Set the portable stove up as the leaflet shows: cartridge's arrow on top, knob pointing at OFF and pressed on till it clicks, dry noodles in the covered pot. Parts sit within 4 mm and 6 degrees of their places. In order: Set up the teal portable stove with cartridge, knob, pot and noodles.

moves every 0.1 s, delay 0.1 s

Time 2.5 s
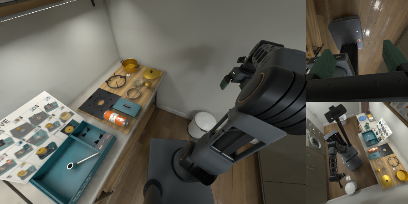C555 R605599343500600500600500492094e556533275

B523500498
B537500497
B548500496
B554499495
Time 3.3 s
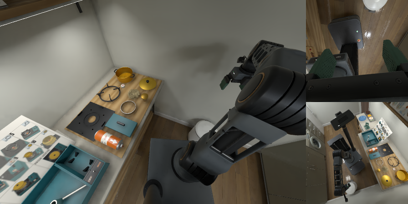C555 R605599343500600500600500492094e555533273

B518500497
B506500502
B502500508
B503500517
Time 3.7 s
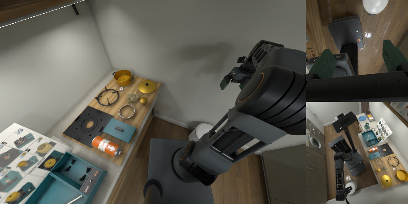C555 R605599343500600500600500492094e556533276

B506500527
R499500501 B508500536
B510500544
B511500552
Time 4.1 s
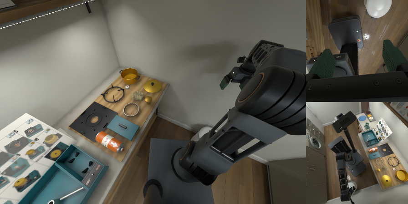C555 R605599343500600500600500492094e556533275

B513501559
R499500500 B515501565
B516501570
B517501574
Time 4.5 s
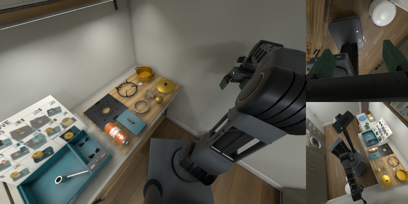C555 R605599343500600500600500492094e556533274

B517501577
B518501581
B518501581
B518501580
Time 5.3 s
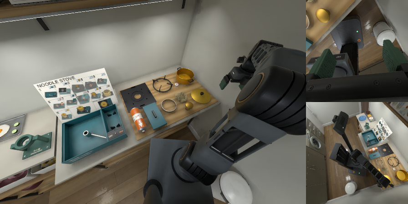C555 R605599343500600500600500492094e556533274

B514501564
B513501557
B512501549
B510501541
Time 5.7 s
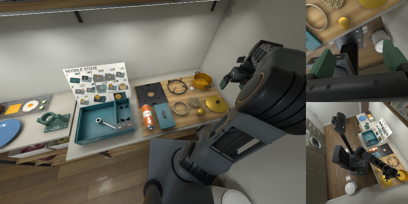C555 R605599343500600500600500492094e556533275

B507501532
B505501523
R501500499 B504500514
hold
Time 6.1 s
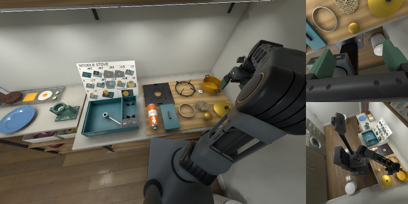C555 R605599343500600500600500492094e556533275

hold
hold
hold
hold
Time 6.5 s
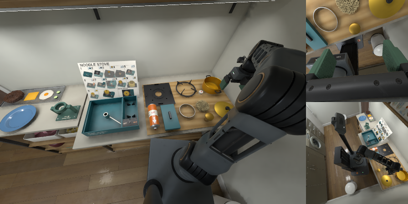C555 R605599343500600500600500492094e556533275

R491503506500500500460
R482507514500499500460
R472518523500498500460
R465528528500497500500
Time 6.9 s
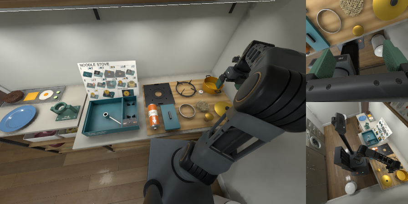C555 R600602347500600500600500493094e555533277

R461533530500497500500
R459535530501496500460
R458536531501496500460
R459536532500496500460
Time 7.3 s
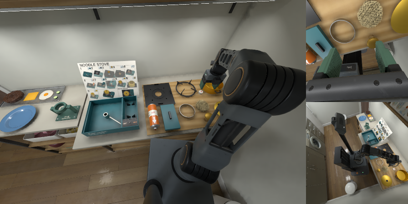C555 R582617360500600499600500499064e554536285

R460536532500496501460
R460535531501496501463
R459535531501496500500
R458536532500496500500
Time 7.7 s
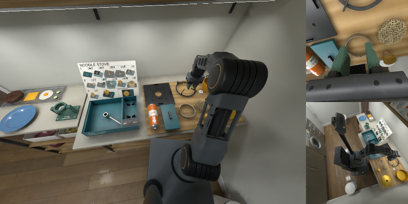C555 R564633374500600499600500505028e551542299

R459537532501496500500
R460537531501496500500
R463536529501496501500
R468535525500497501500
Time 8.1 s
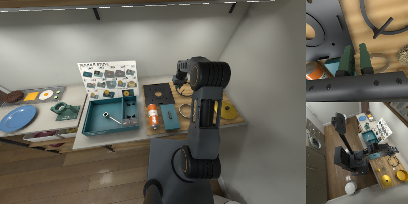C555 R545650388501600499599499511014e544554314

R480531516
R492525508501499500500
R499513502
hold
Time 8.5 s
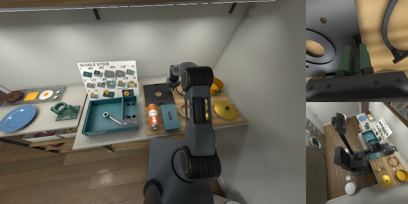C555 R538662394500600499599500513014e540565323

hold
hold
R499508499
R497515498
R497515498
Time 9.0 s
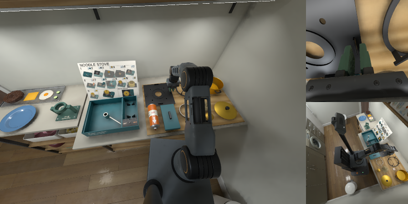C555 R538664394500600499599500513014e540566323

R499511499
R500508500
R500506500
hold
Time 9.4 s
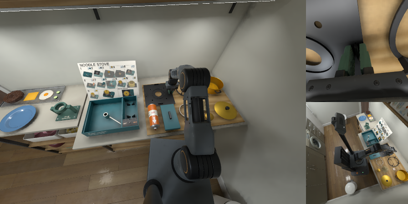C555 R537669393500600499599500513014e540568325

R501501500
R501500500500500500486
R500500500
hold
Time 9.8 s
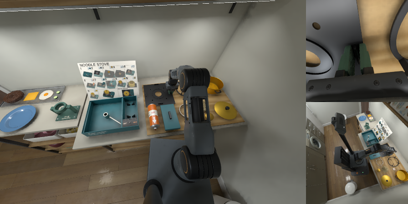C555 R537670393500600499599500513014e540569325

hold
hold
hold
hold
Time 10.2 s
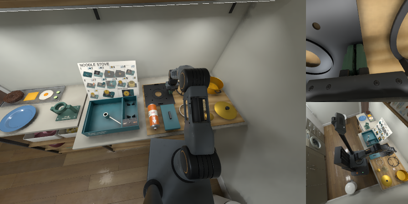C555 R537670393500600499599500513004e540569325

hold
R500489500
R500478500
R500470500
R500468500
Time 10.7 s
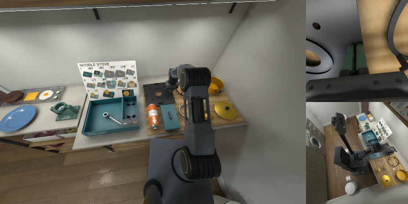C555 R537665393501600499599499513004e540566323

R500466500
R499466497
R497472479
R494479459
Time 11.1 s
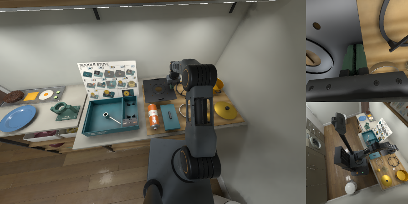C555 R537651392501600500599499513003e540559318

R489488446499500502500
R483496442
R473500444
R462499449499500502500
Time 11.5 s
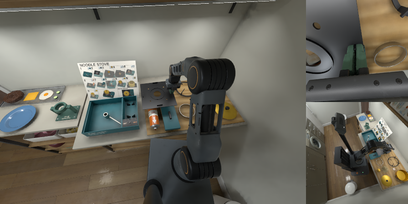C555 R532646371501600500599499513003e538545303

R453499457
R447500464498499503500
R443500471
R440500475
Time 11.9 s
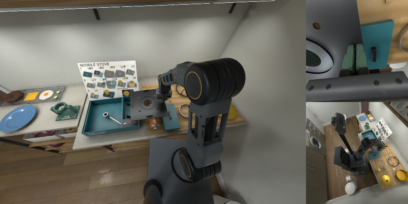C555 R513645352500600499599500514004e532539292

R439500480499500503500
R438500484
R436499487
R435499489499500502500
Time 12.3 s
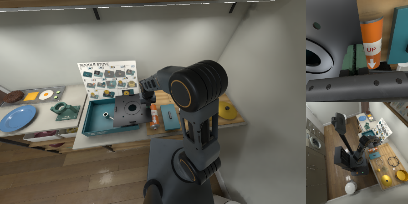C555 R487646343499600498599502514003e522540289

R435500492499500503500
R435501494
R438503496499499503500
R443506498
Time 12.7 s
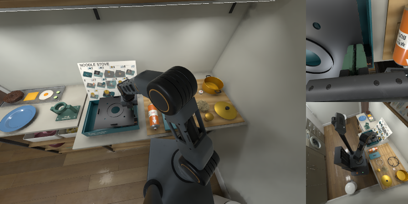C555 R459646339498600497599502513003e509546291

R460511499
R477515500
R491510500
R497503500
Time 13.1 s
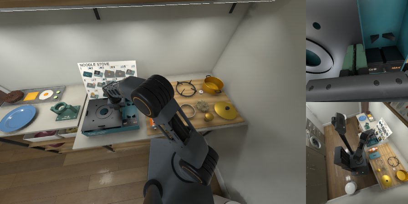C555 R441651338497600497599503514003e498555294

hold
hold
R499499501499500502500
hold
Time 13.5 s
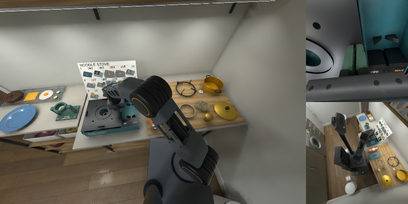C555 R440652338497600497599504514003e497556294

R500499500500501502500
hold
hold
hold
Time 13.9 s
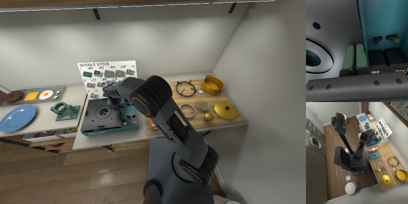C555 R440652338496600496599505513003e498556294

R499500499500500502500
R498501499500501503500
R499502499
R500504500
R500505500
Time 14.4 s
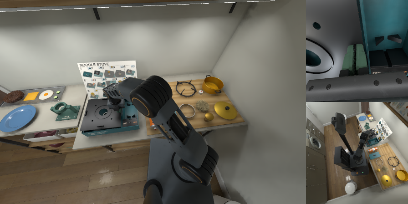C555 R440653338494600497599506513003e497556294

R500503501
R502501502500500501500
R502500502501500500500
R501501502503501500500
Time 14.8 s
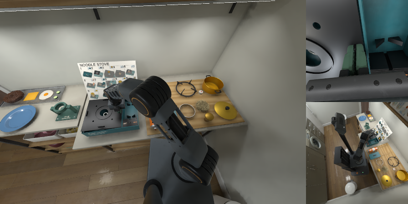C555 R440655338494600497599506513003e497556295

R500502501503501500500
R500501501501501499500
R500501501500501498500
R499501500501501499500
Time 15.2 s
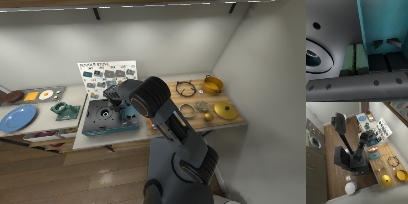C555 R440656338497600500599503513004e496557295

R499501500501501499500
hold
hold
R499501500501501500510
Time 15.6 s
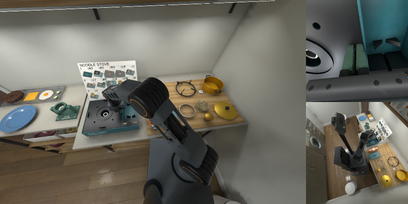C555 R440656338499600499599501513003e495558295

R498500500501501500505
hold
hold
hold
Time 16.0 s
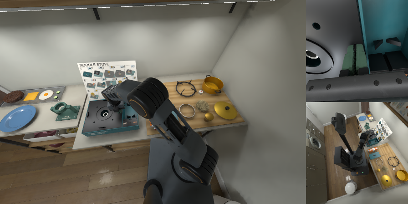C555 R440656338500600500599500513005e495558295

hold
hold
R500489500
R504479500500500500540
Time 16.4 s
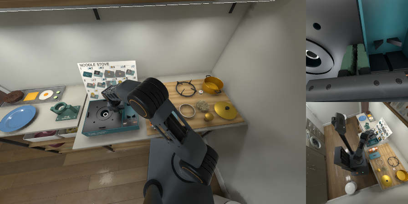C555 R440655338500600500599500513007e495558295

R522482499500500500540
R541490498500500500540
R555496498500500500540
R562500497500499499540
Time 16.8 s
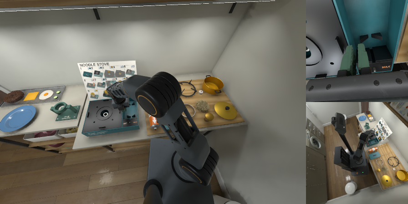C555 R452649338499600501599501513013e502550292

R565502496499500499540
R565503496499500500540
R564503496500500500538
R565502497500500499500
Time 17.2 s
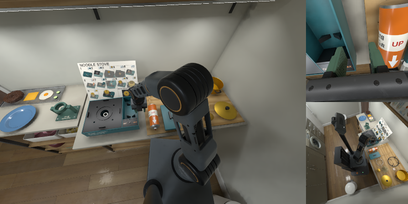C555 R480650336499600500599501513049e517541288

R565502497
R565502496
R565502496
R564502497
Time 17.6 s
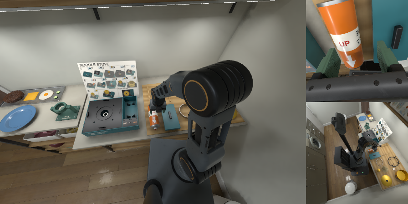C555 R509650334499600500599501513074e530536284

R564503497
R564502497500499499500
R565502497
R565502497
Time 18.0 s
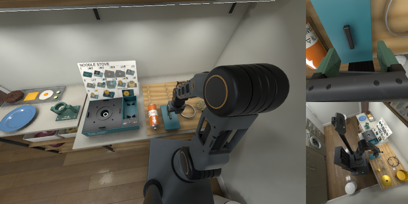C555 R538651333498600500599502514074e540534281

R565502497
R565502497
R566502498
R566502498
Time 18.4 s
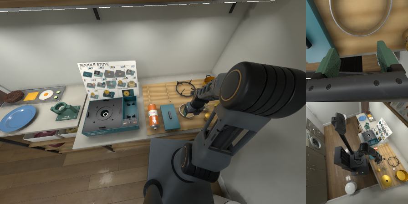C555 R566652331498600500599502514074e549534282

R563502497
R557502497
R545502498
R532501499
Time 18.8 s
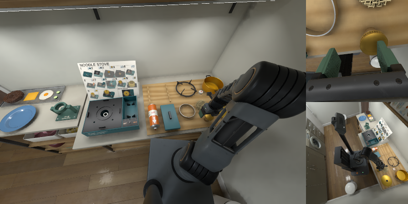C555 R592653330498600500599502514074e560537285

R517500500
hold
hold
R500500501500500499500
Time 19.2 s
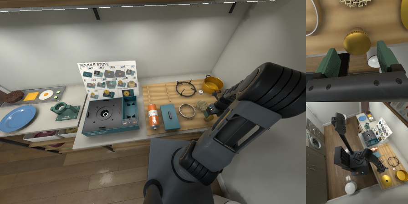C555 R598653329499600500599501514074e564539286

hold
hold
R500510500
R500519500
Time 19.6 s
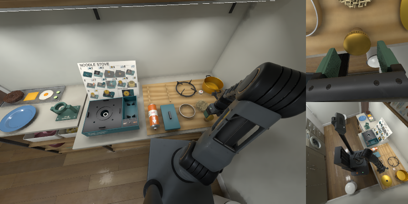C555 R598654330500600500599500514074e564539286

R501519500
R500514500
R500508500
hold
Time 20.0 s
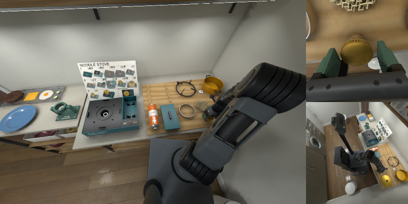C555 R598661330500600500599500514074e568542290

hold
R500500500500500500460
R500500500500500500460
R500500500500500500460
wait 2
R500500500500500500460
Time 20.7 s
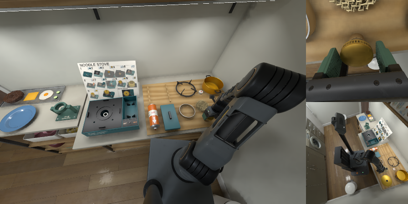C555 R599662330500600500599500514065e568542291

R500500500500500500460
R500500500500500500490
R500500500500500500490
R500500500500500500490
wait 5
R500488500
R499476500
